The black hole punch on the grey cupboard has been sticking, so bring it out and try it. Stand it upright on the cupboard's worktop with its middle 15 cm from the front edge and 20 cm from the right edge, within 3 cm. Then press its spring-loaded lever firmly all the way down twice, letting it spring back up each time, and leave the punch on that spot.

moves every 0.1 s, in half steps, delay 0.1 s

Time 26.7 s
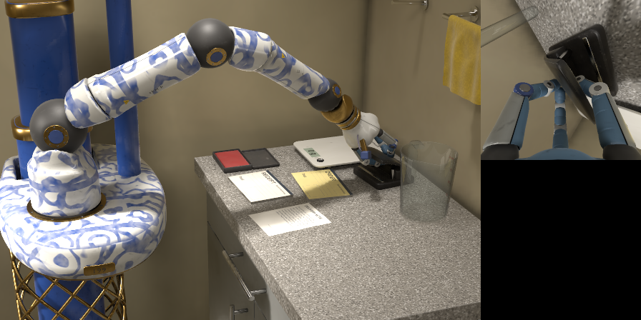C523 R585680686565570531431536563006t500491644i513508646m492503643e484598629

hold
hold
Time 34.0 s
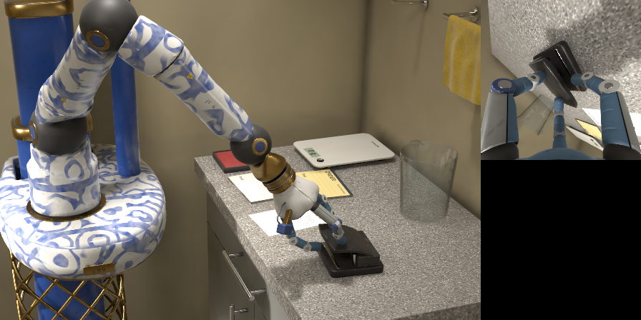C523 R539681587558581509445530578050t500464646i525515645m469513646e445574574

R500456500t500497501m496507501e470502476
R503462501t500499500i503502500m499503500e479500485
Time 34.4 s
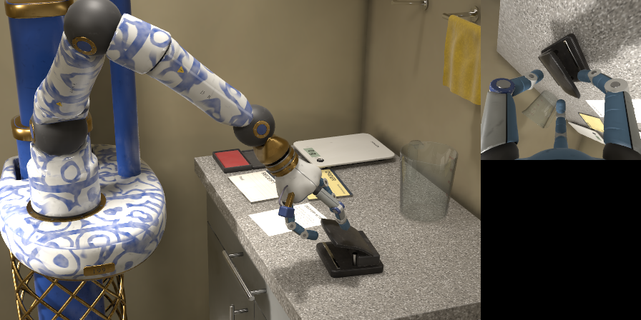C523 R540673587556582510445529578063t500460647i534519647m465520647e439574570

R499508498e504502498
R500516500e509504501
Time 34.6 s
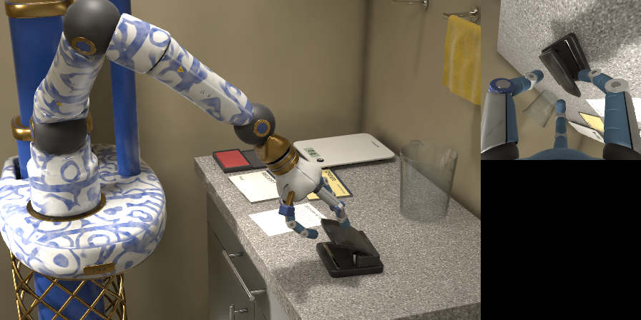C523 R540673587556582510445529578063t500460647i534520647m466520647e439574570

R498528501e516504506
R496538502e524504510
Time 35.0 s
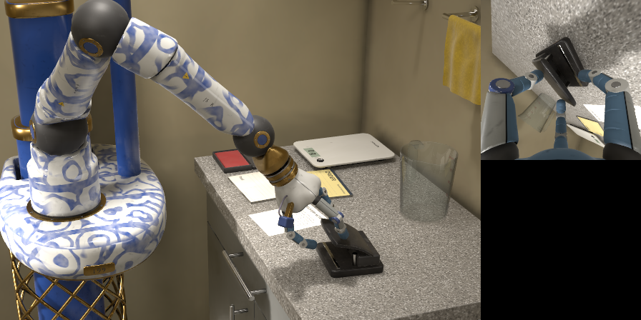C523 R539679587556582510445529578064t500460647i534520647m465520647e442575571

R497536499e526504515
R499536498i499499500e524506512
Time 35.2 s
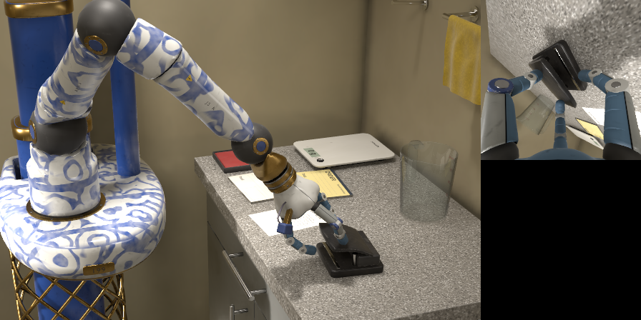C523 R539682587558581510445530578065t500459646i534520647m464519646e445575572

R500534500t500504500i494497499m507498499e522510506
R502532499t500508499i489494497m512495498e517514499
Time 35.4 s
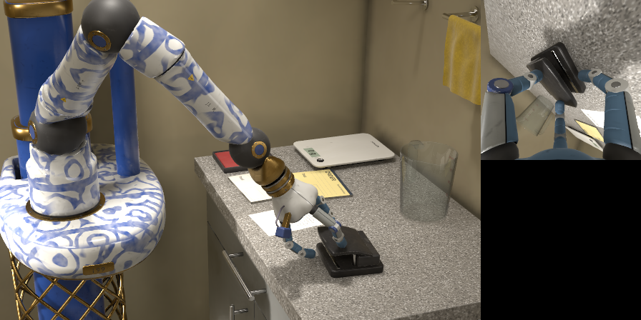C523 R539683587558581510445530578065t500460646i534519647m463519646e446575574

Rt500512498i487492496m517493497e515516494
Rt500511498i491495497m516494497
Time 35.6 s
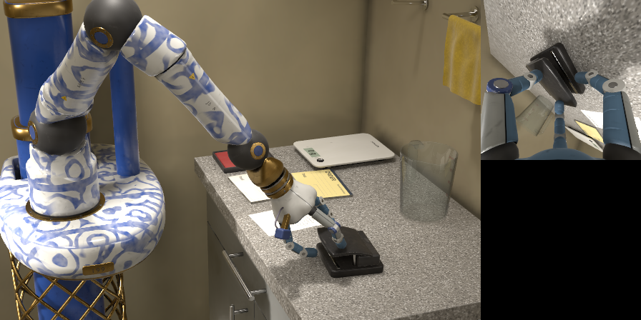C523 R539683587559580509445531578059t500460646i527516645m463518646e447574576

Rt500509499i498499500m513497498
Rt500507500i504503502m509500500
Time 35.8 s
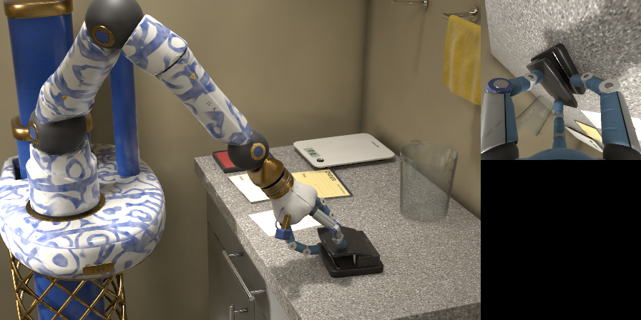C523 R539683587559580509446531578052t500461645i521512643m465515645e447574577

R501524502t500505500i506503502m507500500
R503510501t500503501i507504502m505501501e494518470
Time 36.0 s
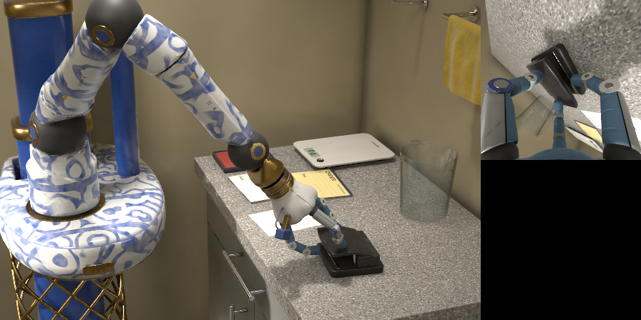C523 R539683587559580509446532578054t500461645i524514644m465515645e448574577

R503488501t500501501i508505502m501503501e479516461
R503456501t500493501i513508501m494507501e459510454
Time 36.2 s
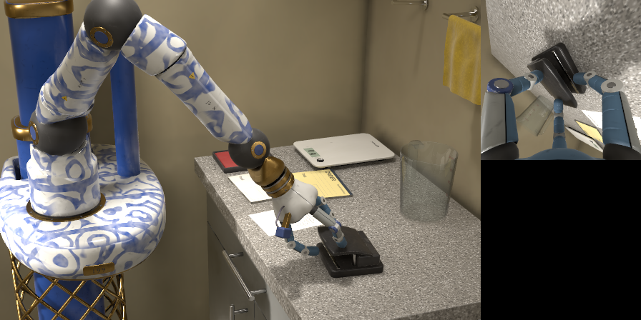C523 R539682587559580509445531578057t500460646i528516645m465514646e447574576

R502426499t500487501i516509501m487511501e445504456
R501400497t500481500i518510500m483515500e439496467
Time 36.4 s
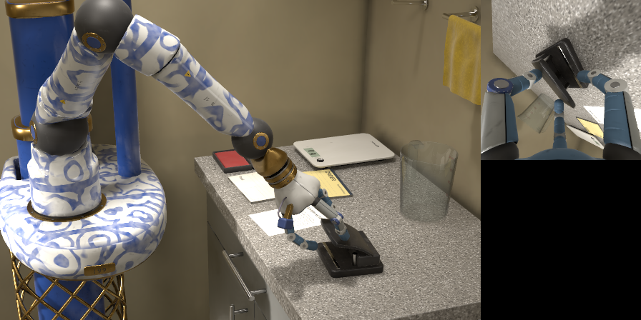C523 R539677587557582509445530578068t500456647i535521646m463518646e443574573

R500394500t500483500i517509500m485512500e444490480
R500402500m491507500e453488491
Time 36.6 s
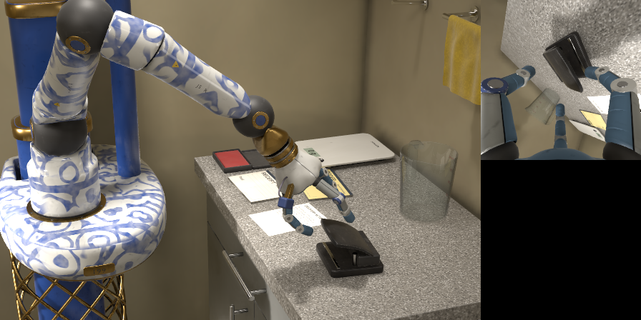C523 R539666587557582509445529578094t500444647i546527647m452527647e437574570

R499412498e464488496
R500434500t500499500e475492497
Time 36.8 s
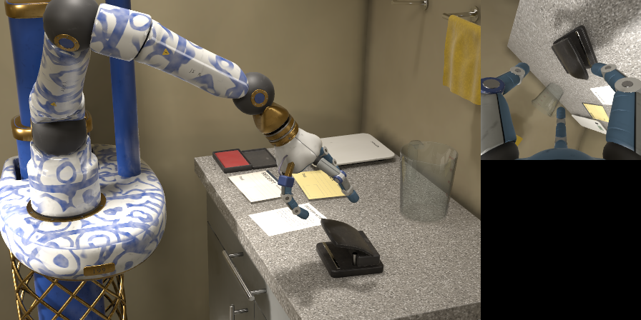C523 R539657587556582509445529578108t500437647i554531647m446531647e432572569

R500458500e485496500
R500480500e494500500
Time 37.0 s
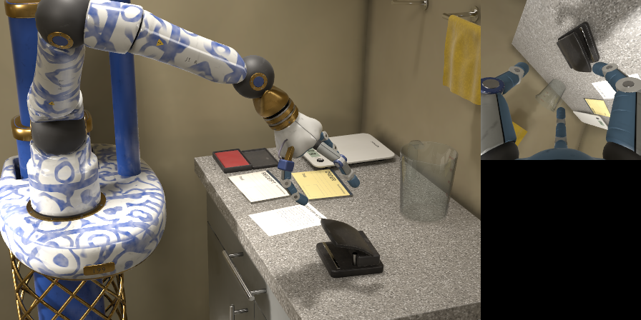C523 R539650587556582510445529578110t500437647i554531647m446532647e429571569

Re497500499
hold
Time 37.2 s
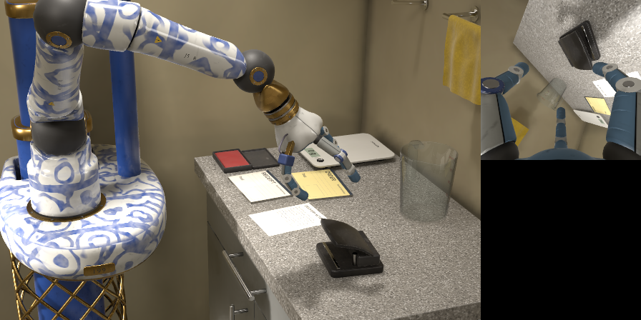C523 R539649587556582510445529578110t500437647i555531647m446532647e428571569

hold
hold
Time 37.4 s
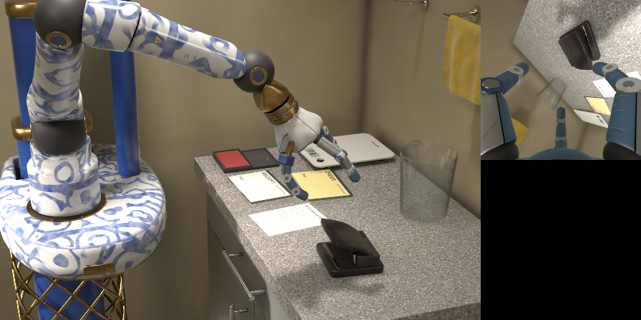C523 R539649587556582510445529578110t500437647i555531647m446532647e428571569

hold
hold
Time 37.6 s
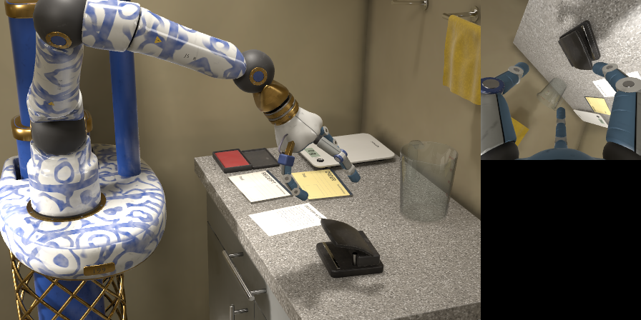C523 R539649587556582510444529578110t500437647i555531647m446532647e428571569

hold
hold
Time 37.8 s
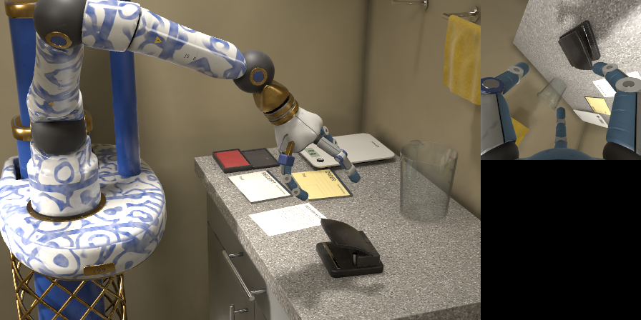C523 R539649587556582510444529578110t500437647i555531647m446532647e428571569

hold
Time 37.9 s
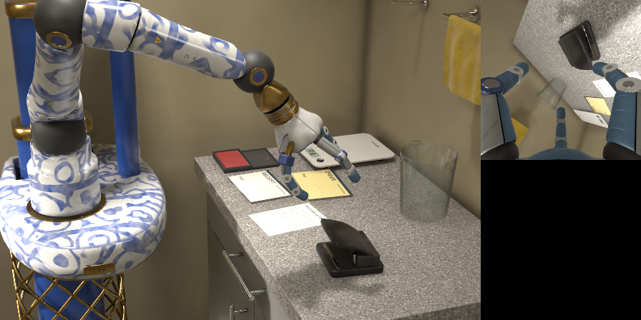C523 R539649587556582510444529578110t500437647i555531647m446532647e428571569

hold
hold
R500500500
done
